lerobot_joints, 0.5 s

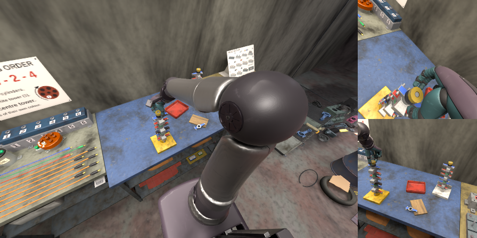R joints 24 7 27 111 21 31 -37, 503 70 1149, -1 0 -100, 91 42 -1, 42, tips 15 18 124, 24 75 125, 6 75 125, -10 40 66, -22 40 59. Torso joints 754. Base. Head -19 48. Camera 15 128 1638, 63 -22 -75, -33 -94 0
{"j1.pos": 23.7, "j2.pos": 6.7, "j3.pos": 26.9, "j4.pos": 111.1, "j5.pos": 20.6, "j6.pos": 30.6, "j7.pos": -37.1, "grip.pos": 43, "thumb_x.pos": 14.7, "thumb_y.pos": 18.5, "thumb_z.pos": 124.3, "index_x.pos": 23.6, "index_y.pos": 74.6, "index_z.pos": 125.4, "middle_x.pos": 6.4, "middle_y.pos": 75.5, "middle_z.pos": 125.1, "ring_x.pos": -9.9, "ring_y.pos": 40.0, "ring_z.pos": 65.9, "little_x.pos": -21.6, "little_y.pos": 39.6, "little_z.pos": 59.3, "t1.pos": 754.4, "forward.pos": 0.0, "left.pos": 0.0, "turn_left.pos": 0.0, "pan.pos": -19.5, "tilt.pos": 48.3}

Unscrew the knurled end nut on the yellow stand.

{"j1.pos": -4.9, "j2.pos": 4.6, "j3.pos": 8.8, "j4.pos": 112.6, "j5.pos": -29.7, "j6.pos": 32.3, "j7.pos": 45.8, "grip.pos": 43, "thumb_x.pos": 14.4, "thumb_y.pos": 18.5, "thumb_z.pos": 124.4, "index_x.pos": 24.0, "index_y.pos": 75.1, "index_z.pos": 125.3, "middle_x.pos": 6.5, "middle_y.pos": 76.0, "middle_z.pos": 125.5, "ring_x.pos": -9.9, "ring_y.pos": 40.1, "ring_z.pos": 65.4, "little_x.pos": -21.4, "little_y.pos": 39.5, "little_z.pos": 58.6, "t1.pos": 753.8, "forward.pos": 0.0, "left.pos": -0.1, "turn_left.pos": 0.0, "pan.pos": -19.4, "tilt.pos": 48.3}
